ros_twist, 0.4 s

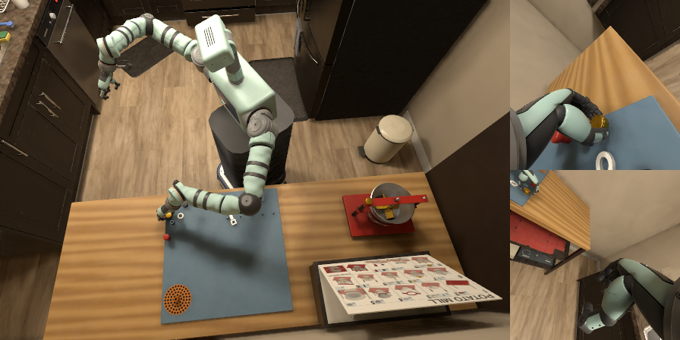R 508 -294 286, 3 -14 -99, 91 42 -3, 28, tips 13 12 90, 13 67 92, 5 36 62. L 579 224 28, 0 0 -100, -99 11 0, 20, tips 13 -22 104, 18 -55 105, 4 -56 105. Base. Camera 436 729 1207, -23 -36 -90, -83 56 -1

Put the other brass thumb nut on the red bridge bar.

right_twist: {linear: {x: 0.000, y: 0.000, z: 0.000}, angular: {x: 0.00, y: 0.00, z: 0.00}}
right_gripper: {position: 0.028}
right_thumb: {thumb_x: 0.000, thumb_y: 0.000, thumb_z: 0.000}
right_index: {index_x: 0.000, index_y: 0.000, index_z: 0.000}
right_middle: {middle_x: 0.000, middle_y: 0.000, middle_z: 0.000}
left_twist: {linear: {x: 0.026, y: 0.009, z: 0.138}, angular: {x: 0.00, y: 0.00, z: 0.50}}
left_gripper: {position: 0.005}
left_thumb: {thumb_x: 0.001, thumb_y: -0.003, thumb_z: -0.002}
left_index: {index_x: 0.000, index_y: 0.000, index_z: 0.000}
left_middle: {middle_x: 0.000, middle_y: 0.000, middle_z: 0.000}
cmd_vel: {linear: {x: 0.000, y: 0.000}, angular: {z: 0.000}}
